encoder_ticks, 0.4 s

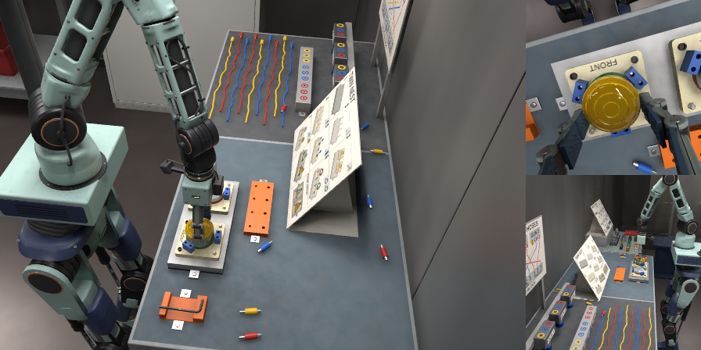R joints -28 25 -35 141 37 23 -39, 331 -27 91, 0 -1 -100, 1 100 -1, 68. Torso joints 452. Base. Camera 506 -760 1001, -3 71 -70, 99 9 4
1730,2332,1644,3648,2471,2312,1600,68,452,0,0,2048

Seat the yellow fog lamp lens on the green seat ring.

1753,2349,1671,3644,2493,2299,1581,53,452,0,0,2048
